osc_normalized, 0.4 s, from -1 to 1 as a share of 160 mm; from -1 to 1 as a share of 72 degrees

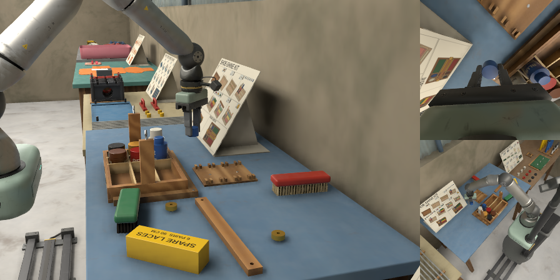R 578 190 95, 1 0 -100, -71 -70 -1, 35. Base. Camera 286 -1065 441, 26 92 -28, 96 -27 0

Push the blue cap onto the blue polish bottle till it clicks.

[-0.458, -0.251, 0.209, 0.000, 0.000, 0.000, 0.55, 0.000, 0.000, 0.000]
